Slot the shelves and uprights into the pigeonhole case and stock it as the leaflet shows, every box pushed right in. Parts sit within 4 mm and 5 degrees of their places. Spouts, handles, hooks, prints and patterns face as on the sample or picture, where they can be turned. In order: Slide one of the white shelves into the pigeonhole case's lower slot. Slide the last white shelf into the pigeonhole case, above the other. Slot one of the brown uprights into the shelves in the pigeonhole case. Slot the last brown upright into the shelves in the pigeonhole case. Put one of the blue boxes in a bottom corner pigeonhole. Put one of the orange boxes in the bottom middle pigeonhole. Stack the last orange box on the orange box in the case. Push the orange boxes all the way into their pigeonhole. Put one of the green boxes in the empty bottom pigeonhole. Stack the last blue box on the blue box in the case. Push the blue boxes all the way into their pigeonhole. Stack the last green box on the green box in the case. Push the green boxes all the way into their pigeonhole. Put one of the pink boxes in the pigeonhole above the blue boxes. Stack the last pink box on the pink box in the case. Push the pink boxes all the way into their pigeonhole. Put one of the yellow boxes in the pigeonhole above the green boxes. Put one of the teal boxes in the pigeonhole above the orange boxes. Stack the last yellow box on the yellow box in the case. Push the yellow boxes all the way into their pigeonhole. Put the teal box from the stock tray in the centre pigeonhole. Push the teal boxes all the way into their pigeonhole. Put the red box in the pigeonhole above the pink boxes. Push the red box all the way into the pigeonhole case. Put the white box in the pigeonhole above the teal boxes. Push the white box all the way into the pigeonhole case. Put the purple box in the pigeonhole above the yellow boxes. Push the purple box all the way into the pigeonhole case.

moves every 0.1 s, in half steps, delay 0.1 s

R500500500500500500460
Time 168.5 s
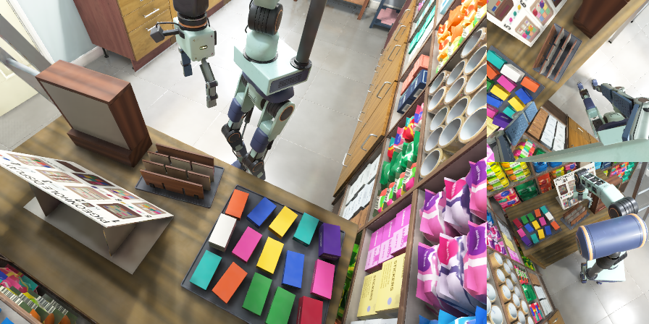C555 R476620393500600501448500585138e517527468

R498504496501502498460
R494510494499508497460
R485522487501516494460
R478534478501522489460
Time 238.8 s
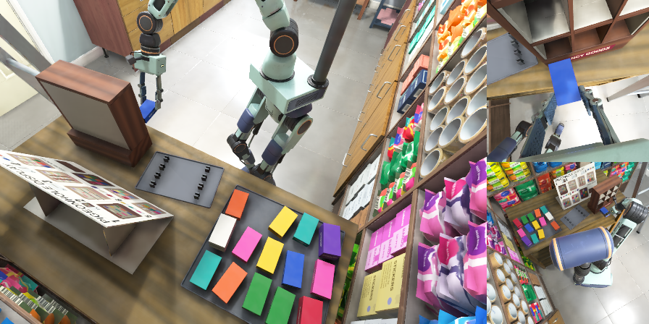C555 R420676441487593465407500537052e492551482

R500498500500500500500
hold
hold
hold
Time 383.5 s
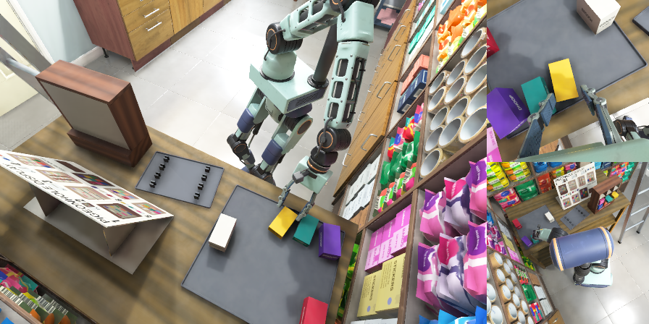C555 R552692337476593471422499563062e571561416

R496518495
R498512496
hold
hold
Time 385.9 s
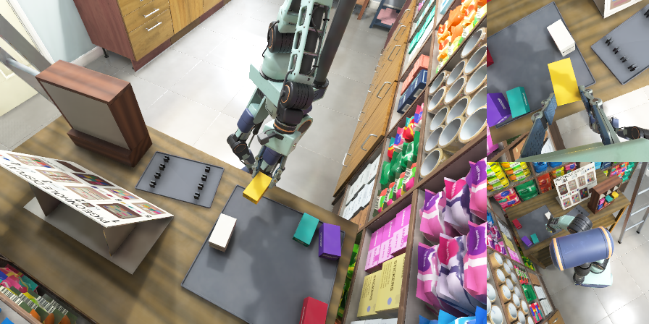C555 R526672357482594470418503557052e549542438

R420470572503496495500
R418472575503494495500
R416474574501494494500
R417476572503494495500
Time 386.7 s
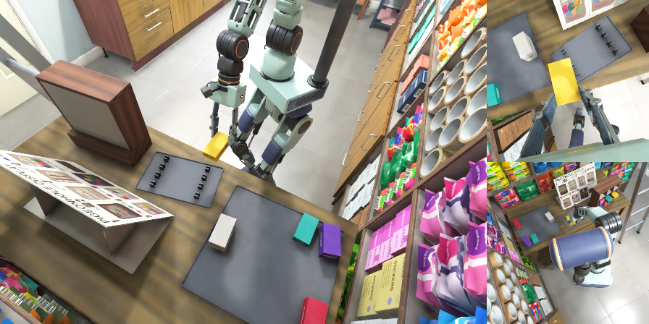C555 R491660389493595470414509551052e535534463

R418484575502494501500
R415484576502494501500
R413484575502494501500
R416488574
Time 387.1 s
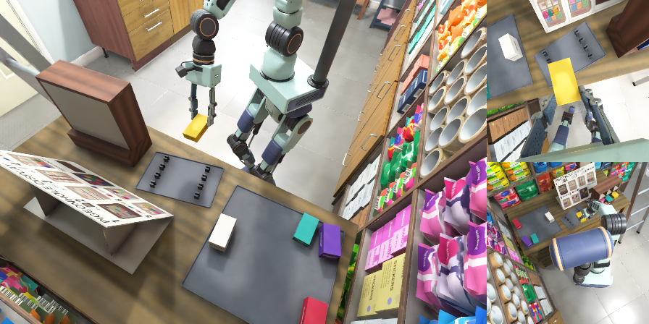C555 R473656406495595471412510547052e533534467

R416488574501498503500
R414488573500496504500
R415490571499496506500
R413490572499498506500
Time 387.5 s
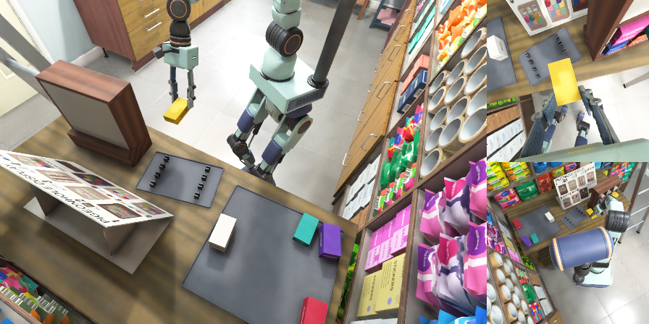C555 R455653422495595470411509544052e526535468

R413490572499498506500
R411492571499498506500
R412494569499498506500
R410496568499498506500
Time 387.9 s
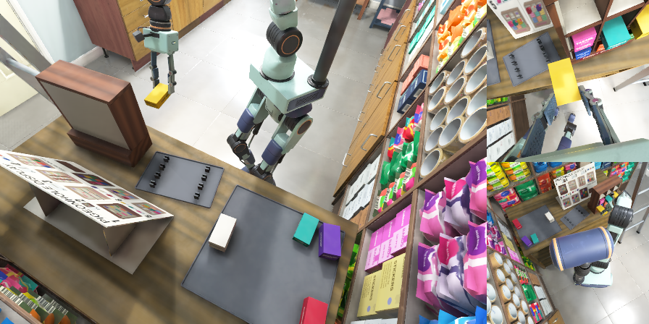C555 R436651438492595469409507542052e516538469

R408496567499498506500
R408498565498498508500
R406498564498496508500e434538511
R403500557
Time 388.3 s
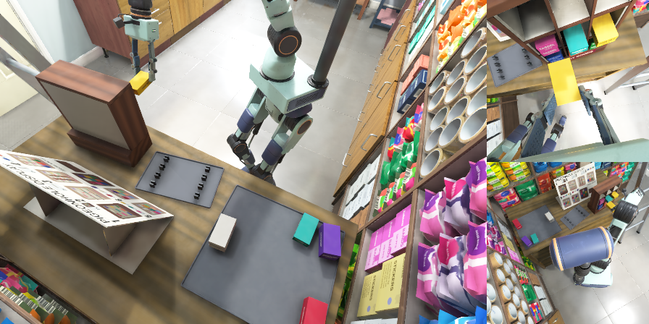C555 R416651452489594467408504540052e502544471

R400502546500498504500
R399502527500498504500
R404502507500496504500
R428502484
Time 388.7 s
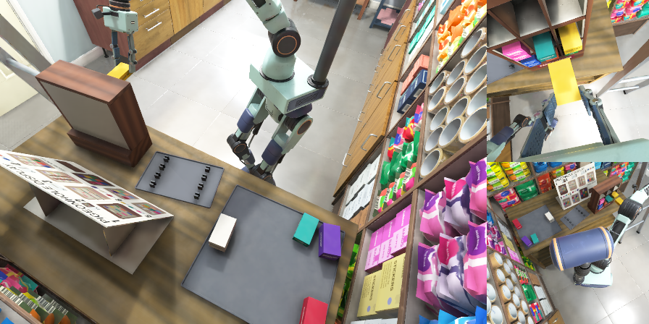C555 R395651463488593466407502537052e486556474

R460502473
R487498479
R496498491499500502500
hold
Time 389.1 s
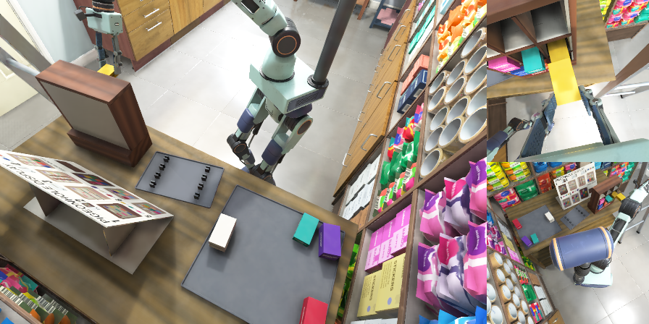C555 R385652459488593466407501536052e478564473

R499500502499500502500
hold
hold
hold
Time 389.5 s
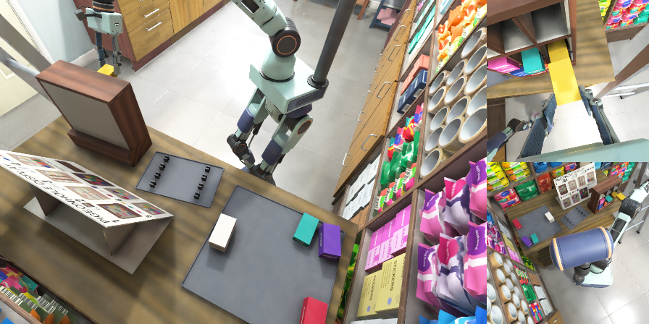C555 R384652459487593465407500536052e479564474

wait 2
R497500489
R492500474
R485502457499502497500
R481502445
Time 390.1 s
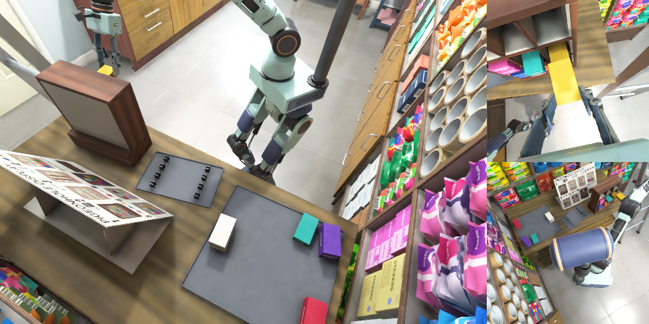C555 R384652457487593465407500536052e478565473

R476500440
R478500441
R480500442
R479502444
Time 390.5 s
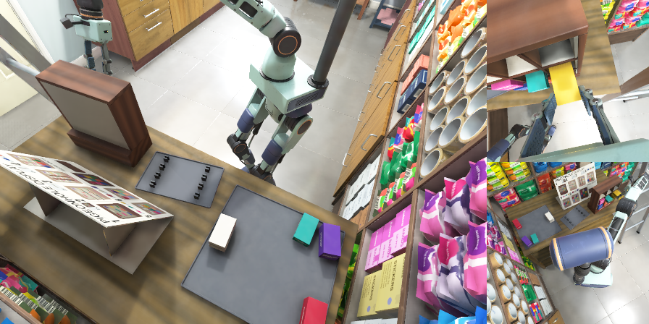C555 R379652445488593465407502537052e474570468

R484504456
R489506471
R494508487
R499510497
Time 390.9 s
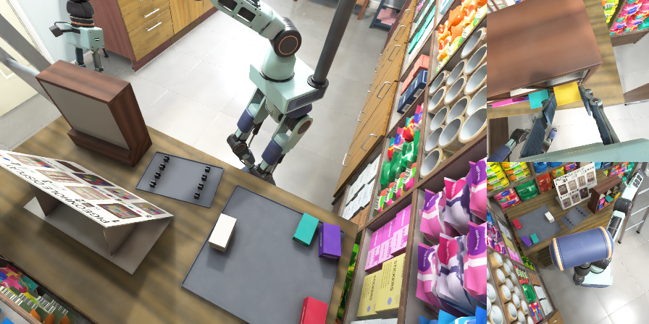C555 R375653435488593466407502537052e471575464

hold
hold
hold
R500502500500500500510
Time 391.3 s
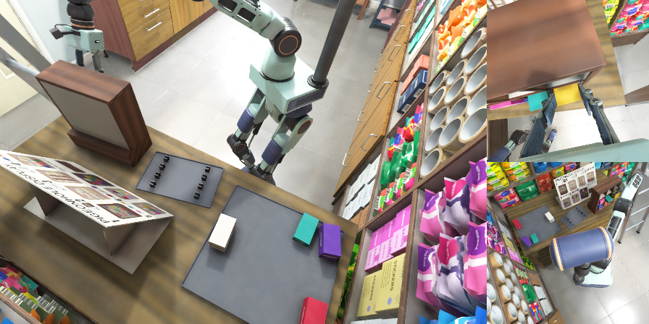C555 R375654435488593465407502537052e471576464

hold
hold
hold
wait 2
R503508511
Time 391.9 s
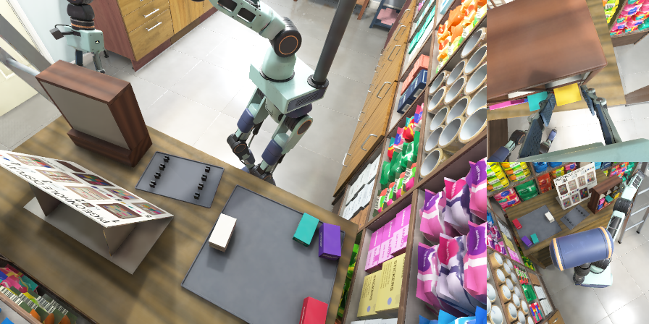C555 R375654435488593465407502537062e471576464

R508516523
R511526536
R516530541502498501500
R512522532
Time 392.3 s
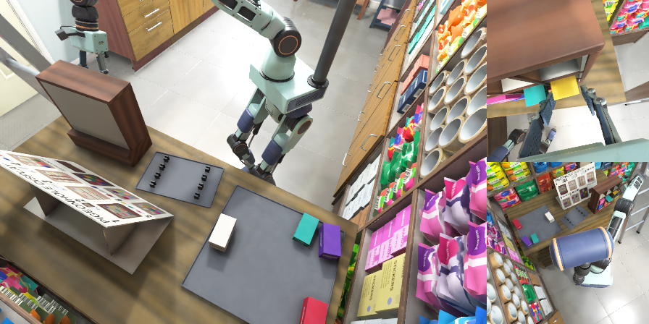C555 R377658439488593465407502537062e472574466

R507510516
R502504504500500500500
hold
hold
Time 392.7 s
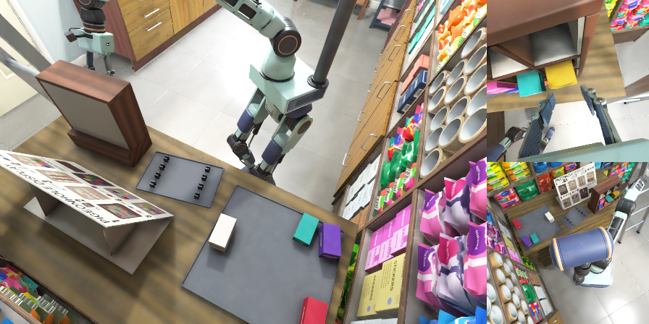C555 R379661443487593466407501536062e473572467

R500498500500500500468
hold
hold
hold
hold
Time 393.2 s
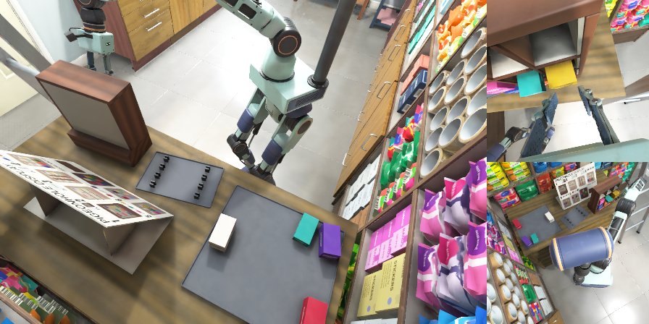C555 R379661443487593466407501536045e473572467

hold
R498500499
R494500487
R492502474
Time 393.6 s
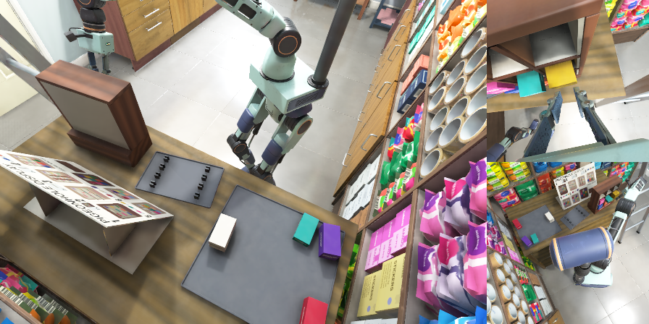C555 R379661443487593466407501536030e473572467

R488502465
R486500464
R490500473
R495500485
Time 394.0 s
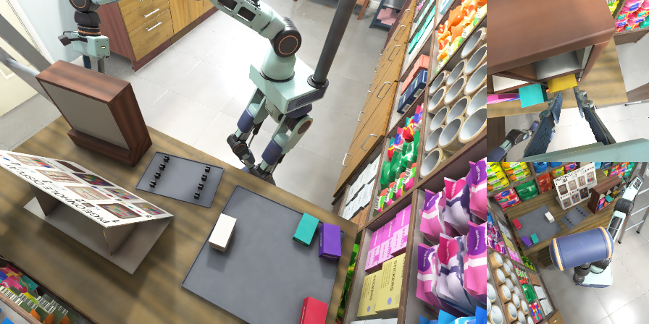C555 R376661437488593466407501536030e471576465

hold
hold
R500500500
hold
R501500503500500500537
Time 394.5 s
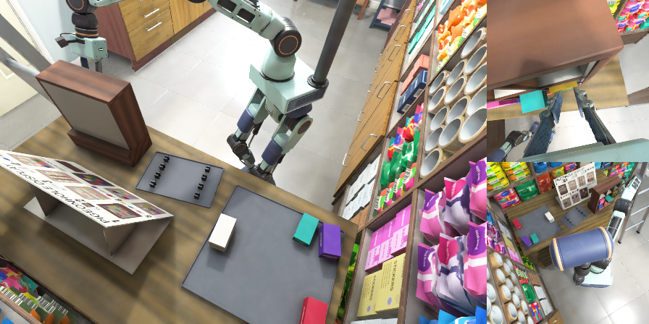C555 R375661435487593466407501536030e470577464

R508500514
R519498527
R550492526504504498500e537448496
R580488513506504497500e559426485
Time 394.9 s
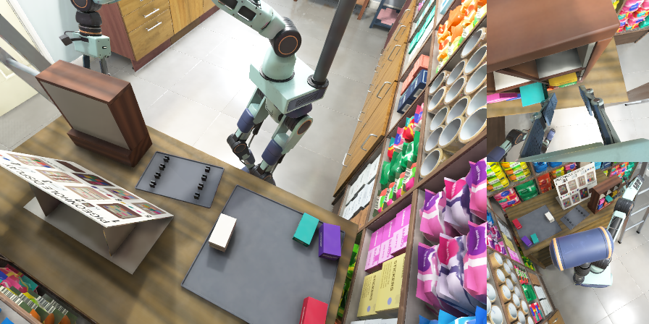C555 R378661439487593466407501537063e472574465

R597484491506504497500e572420479
R602486475507504495500
R605488457507504492500
R603488453506504494500
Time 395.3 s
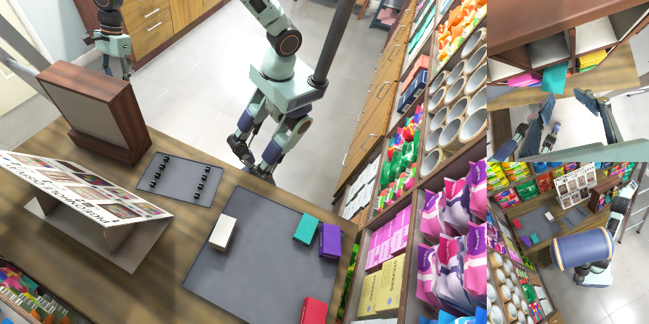C555 R399658436488595471408501540064e486558461

R598490454506504494500
R599492453506504494500
R597494447505504496500
R594496448505504496500
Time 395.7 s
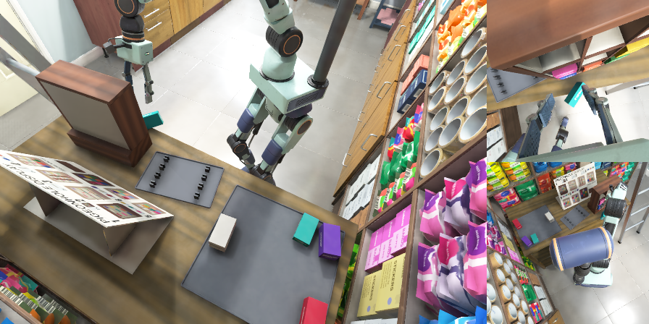C555 R420655426490596475410502543067e502547458

R595496446
R593498447502502497500
R594498448502502497500
R595500446502502497500
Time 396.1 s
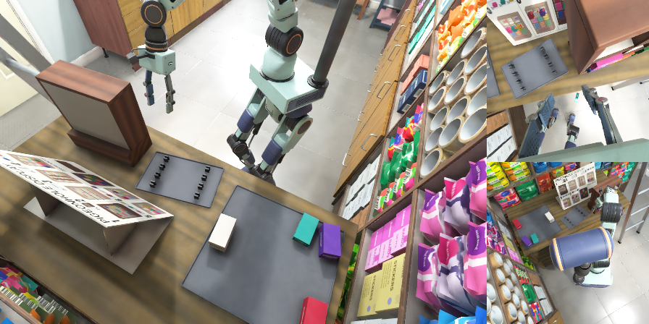C555 R441655414491597478411502546067e516541457

R595500444502502497500
R595502444502504497500
R594502445
R594504445501502498500
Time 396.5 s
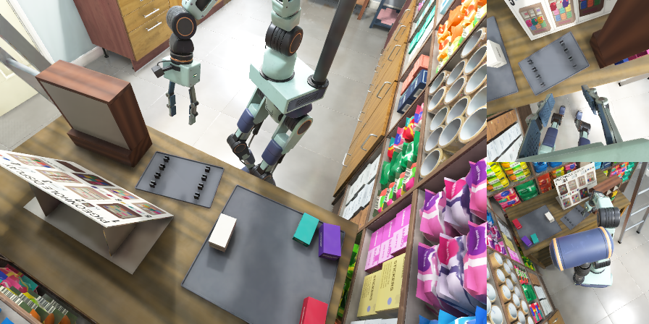C555 R461655402491597479412502548067e527537458

R592506444
R592508444
R594506445498502499500
R595508446
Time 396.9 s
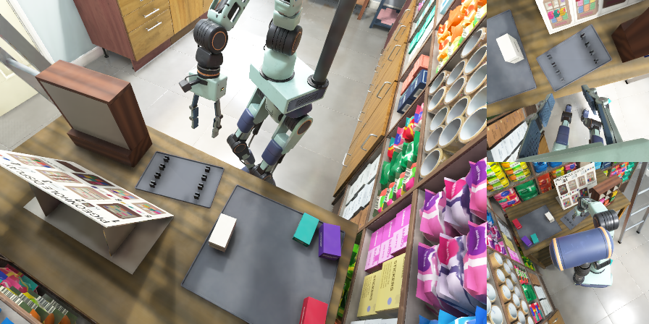C555 R481656390491598480413502549067e534536458

R594510445
R591512446
R592512444498502499500
R593512447497502501500e527504474
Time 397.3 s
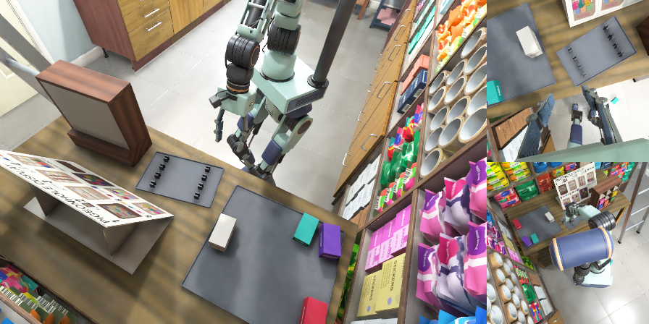C555 R501658378491597480413502549067e538536456

R594514445497500501500
R594516445496500502500
R591518446495500501500
R593520447495500501500
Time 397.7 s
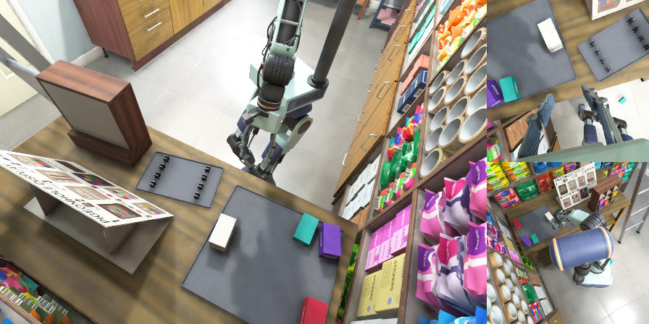C555 R522662366489597478413501550067e544537449

R593522447495500501500
R593522447495500501500
R593524447495500501500
R590526448494498503500
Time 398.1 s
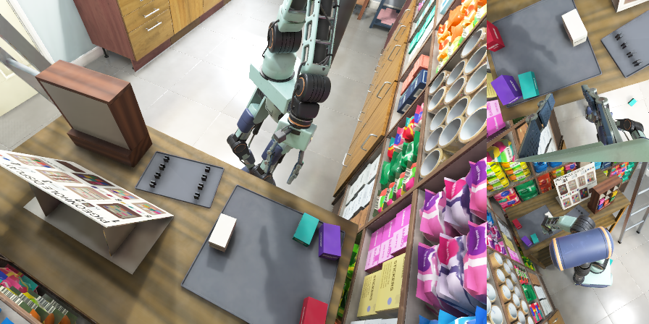C555 R542666354487596475414501550067e551541440

R589530449494498503500
R591532450494498503500
R586536450494498503500
R577538454493498505500e568542465
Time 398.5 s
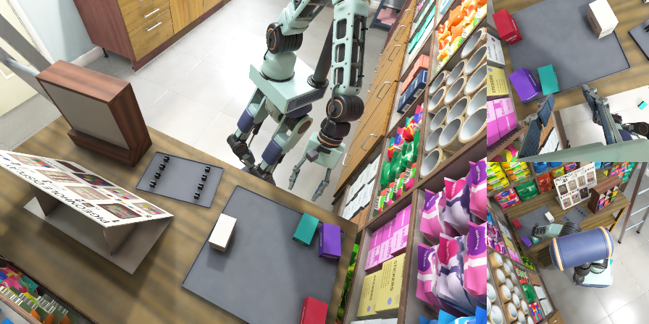C555 R561673343484594471413501549067e563547431

R555534465e556536474
R531524478496500502500e532526484
R510512490
R504504498
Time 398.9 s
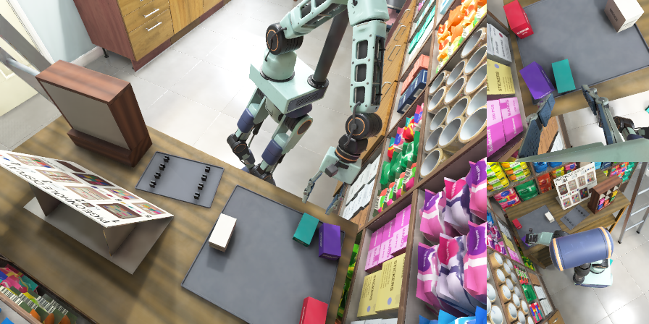C555 R571680336481593468413499549067e574555424

R500500500498498499500
hold
R500500500
hold
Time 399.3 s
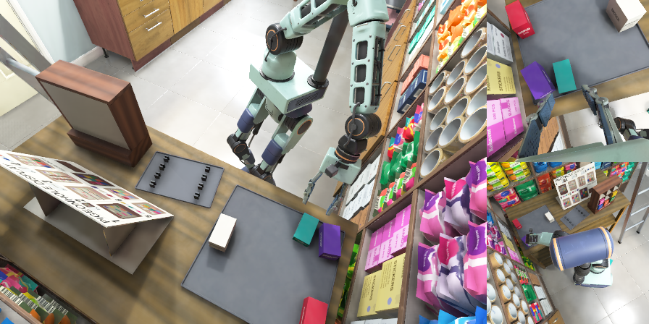C555 R571680336482593467413500548067e574556424

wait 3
R491506495
R485512489500502500500
R483520486
R486526485
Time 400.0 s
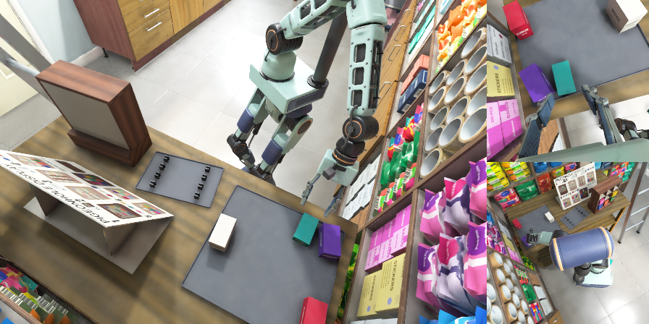C555 R569682335482593467413500549067e574556423

R489530487
R491530488
R493526489
R496524491
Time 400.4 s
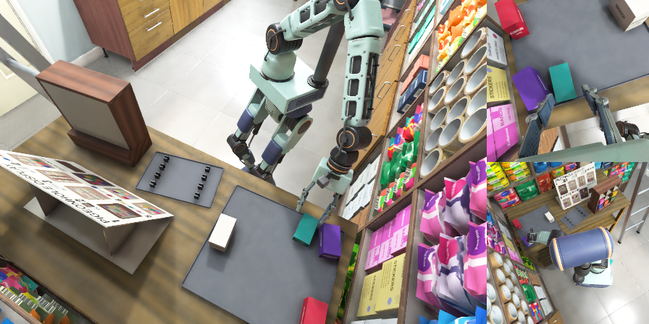C555 R567688332482593468413500549067e574561418

R504514493
R508506493
R514500492
R513498494
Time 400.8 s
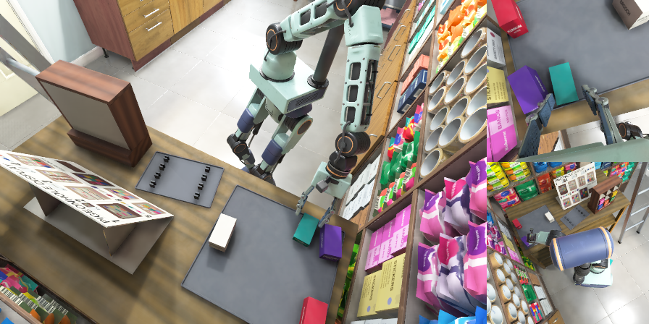C555 R568691330482593468413500549067e574563416

R513498494
R510500494
hold
hold
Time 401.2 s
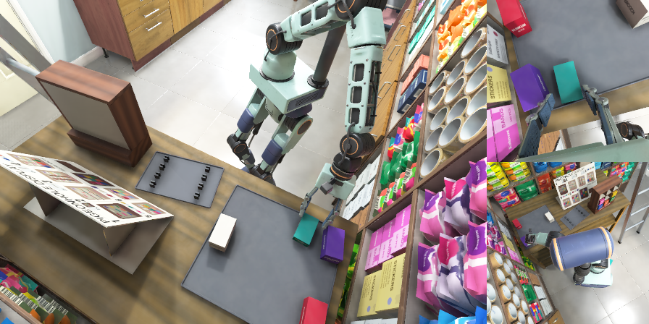C555 R570690329482593467413500549067e576564416

hold
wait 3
R496500500
R492500502
R490502506
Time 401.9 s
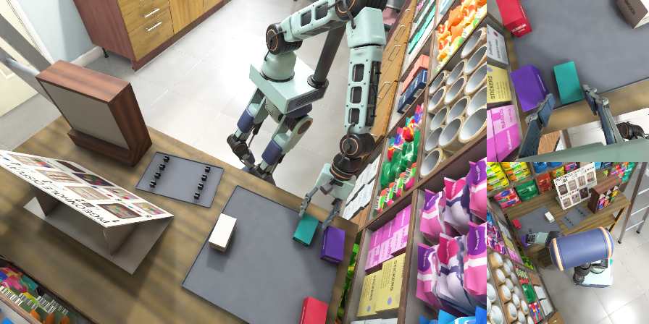C555 R570690329482593467413500549067e576564416

R493506505
R495520501
R497532501
R500526500
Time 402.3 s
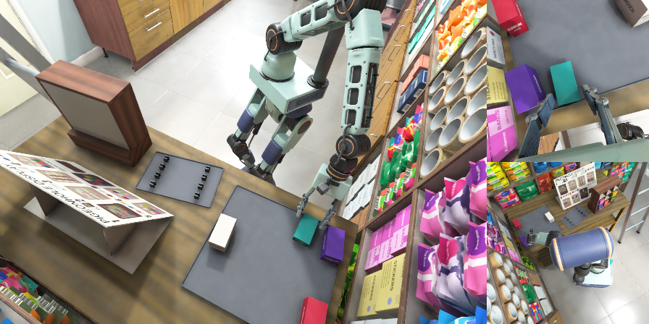C555 R568693330482593467413500549067e575565415

R502512501
R500504500
hold
R500500500500500500483
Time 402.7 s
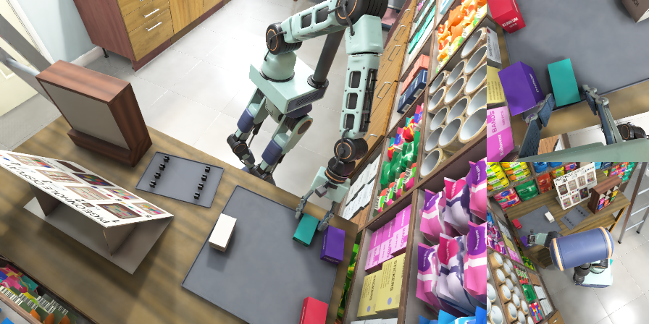C555 R568696330482593467413500549067e576567414

hold
hold
hold
hold
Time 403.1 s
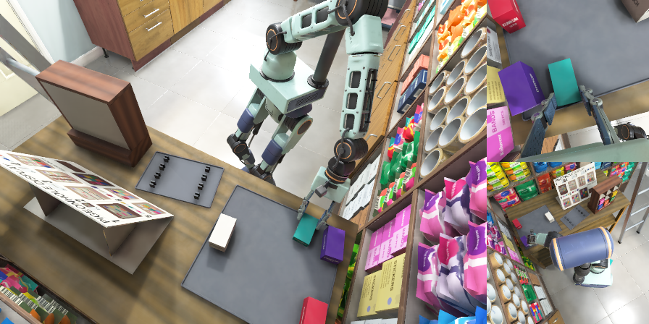C555 R568696330482593467413500549052e576567414

hold
R498484499
R495466501
R475448516
R451444529
